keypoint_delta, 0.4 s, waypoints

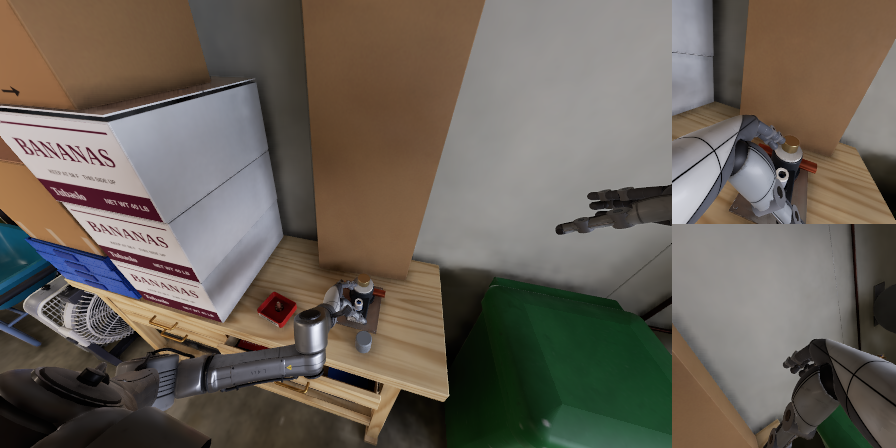R 409 226 317, -39 60 70, 86 -4 51, 104, tips 9 -10 133, 25 112 135, 7 113 135, -11 113 131. L 69 653 430, 71 66 22, 26 4 -96, 104, tips 9 10 133, 26 -112 135, 7 -112 135, -11 -44 71. Camera 789, 0 62 78, 100 0 0

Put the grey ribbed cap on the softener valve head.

R500500500 L546486487426560499450536493t500499500i500500500m500501500r500500499
